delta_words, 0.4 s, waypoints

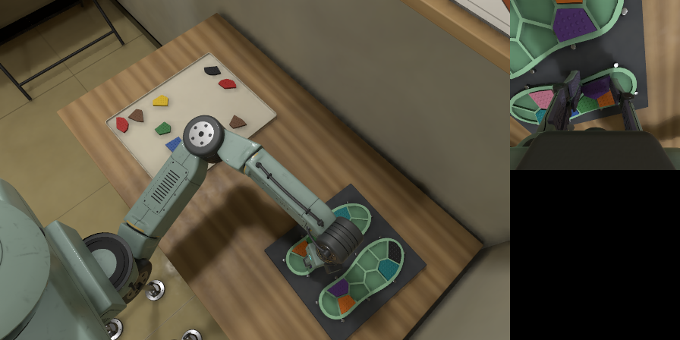R 166 916 146, 0 100 0, -95 0 -30, 50. Base. Camera 962, 0 91 40, 100 0 0

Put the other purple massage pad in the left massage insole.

R left 1 down 9 near 1 close 10 B500500500
